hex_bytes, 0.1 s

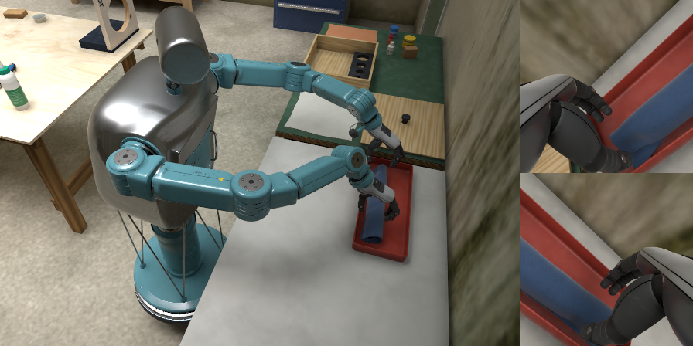R 331 884 704, 1 100 0, 95 0 -30, 55, tips 15 12 125, 21 82 126, 4 82 126. L 397 884 914, 0 100 0, -95 0 30, 55, tips 15 -11 124, 21 -82 125, 4 -82 125. Base. Camera 962, 0 72 70, 100 0 0

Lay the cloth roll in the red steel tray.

76B73C7778008008006D28008008008008008008008008007AB8C476C8008008006B9800800800800800800800800800800800800
